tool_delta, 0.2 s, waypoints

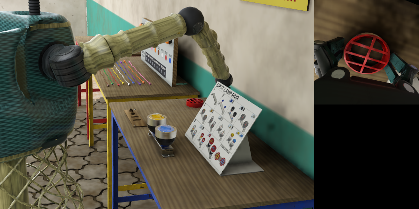R 348 739 1993, -1 100 0, 23 0 -97, 112. Base. Camera 751, 1 31 95, 100 -3 0

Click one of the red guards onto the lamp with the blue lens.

R500500500500500500477 B500500500
